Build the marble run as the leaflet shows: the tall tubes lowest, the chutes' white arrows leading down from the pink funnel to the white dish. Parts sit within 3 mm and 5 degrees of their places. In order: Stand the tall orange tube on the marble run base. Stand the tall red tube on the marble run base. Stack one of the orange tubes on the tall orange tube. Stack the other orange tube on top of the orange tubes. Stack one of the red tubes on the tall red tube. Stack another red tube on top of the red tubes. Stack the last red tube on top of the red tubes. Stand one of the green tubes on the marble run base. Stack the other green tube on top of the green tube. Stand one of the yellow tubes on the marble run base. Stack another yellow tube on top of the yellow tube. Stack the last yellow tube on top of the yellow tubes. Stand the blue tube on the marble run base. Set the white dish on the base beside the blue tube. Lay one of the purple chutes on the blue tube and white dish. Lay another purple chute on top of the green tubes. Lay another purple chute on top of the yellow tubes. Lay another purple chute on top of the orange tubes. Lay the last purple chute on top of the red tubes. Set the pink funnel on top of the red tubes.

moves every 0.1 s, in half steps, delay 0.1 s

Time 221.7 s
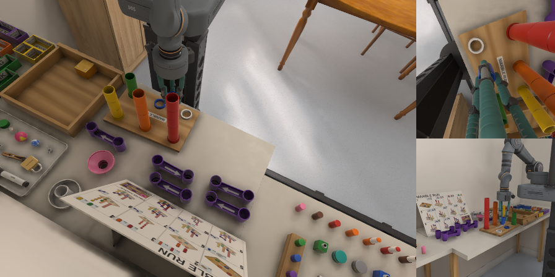C560 R484671390501600499503499400034e475539398

R458530522
R481532510
R496520504
hold
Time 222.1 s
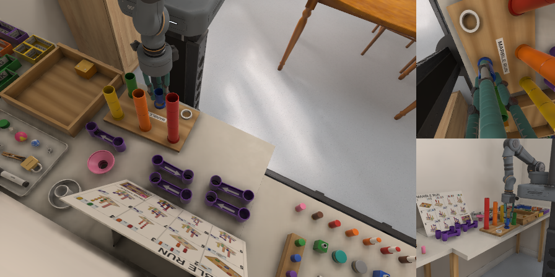C560 R474677395500600500504500400034e474544395

hold
hold
R500502498
R500504498
R500508498
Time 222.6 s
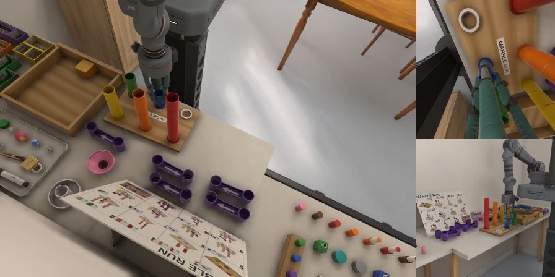C560 R474678395500600500504500400034e475545395

R500510498
R500510500
R500510500
R500512500
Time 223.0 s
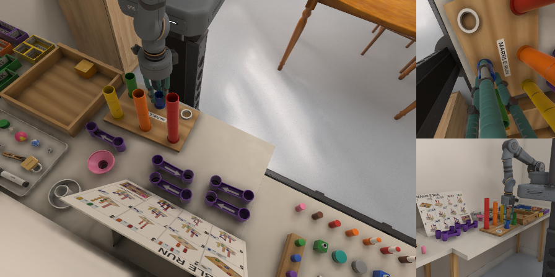C560 R474680395500600500504500400034e475547394

R500508500
hold
R500502500
hold
R500502500500500500515
hold
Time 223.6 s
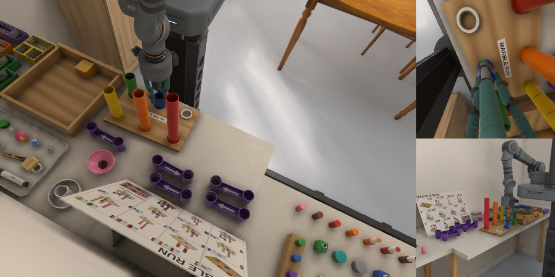C560 R474682395500600500504500400034e476549393

R500500500
hold
hold
hold
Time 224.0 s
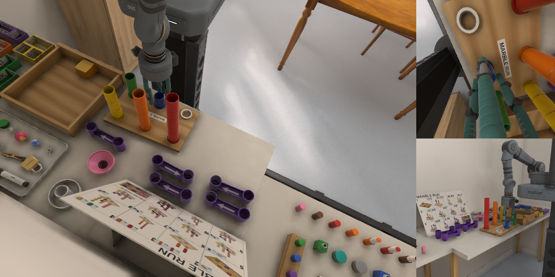C560 R474682395500600500504500400049e476549394

R500476500
R500446500
R496422500
R488408497
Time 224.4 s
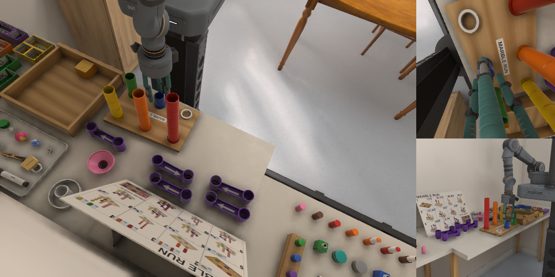C560 R474674395500600500504500400049e472538397

R475406492500500500500e430416542
R457412486e413428553
R434426480e405448554
R416444472e409468548
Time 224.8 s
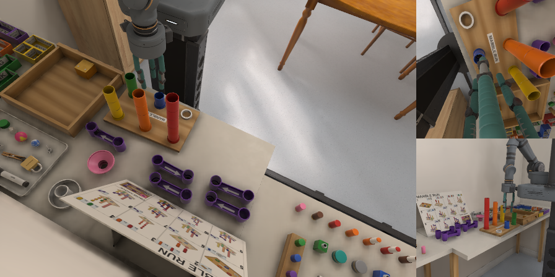C560 R469656393500600500504500400049e460525405

R409458462e421480531
R408472454e435492508
R411484444
R413494434
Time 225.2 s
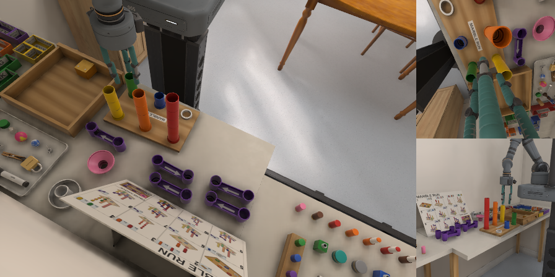C560 R448646384501600500504500400049e439520411

R422504427
R431512420
R440520412
R448526409498500504500
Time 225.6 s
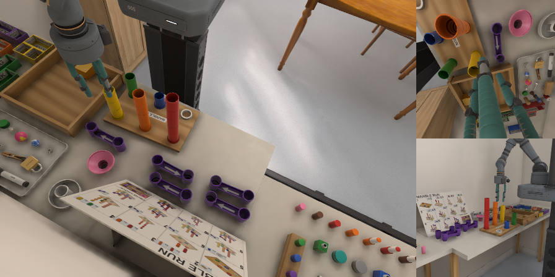C560 R434646371502600501504501400049e432523403

R454530408
R460532406
R464534404
R466536403
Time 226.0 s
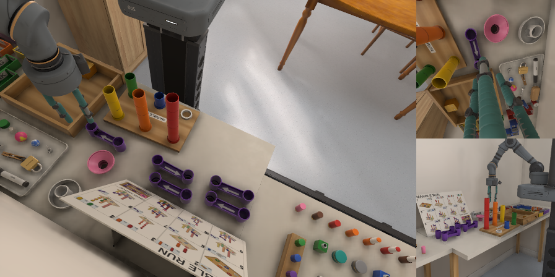C560 R424653351501600501504501400049e427533387

R470538405
R472540405
R474542403
R476544404
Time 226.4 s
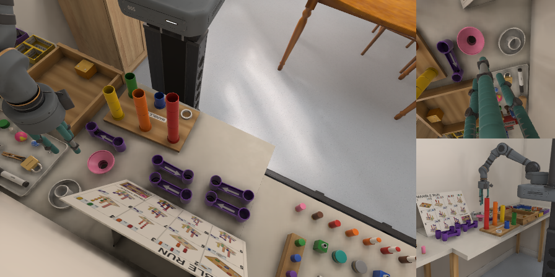C560 R417662328501600501504501400049e424549367

R478548410
R479550418498502502500
R485546444
R493540469
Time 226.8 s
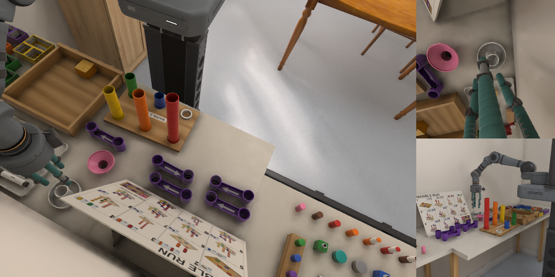C560 R412672310501600501503501400049e423566355

R497524488
hold
hold
hold
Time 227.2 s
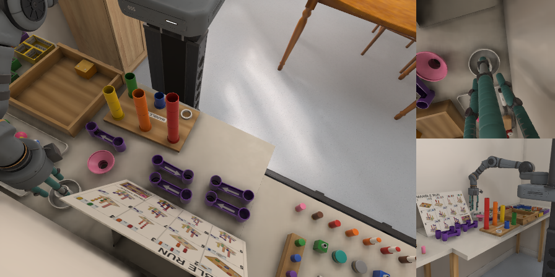C560 R412676307500600500503500400049e423568354

R502524500
R502544500
R502546500
R500532498500500500482
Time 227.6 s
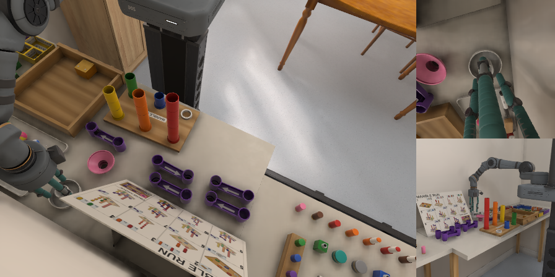C560 R412682308500600501503500400049e424574353

R500518500
hold
hold
hold
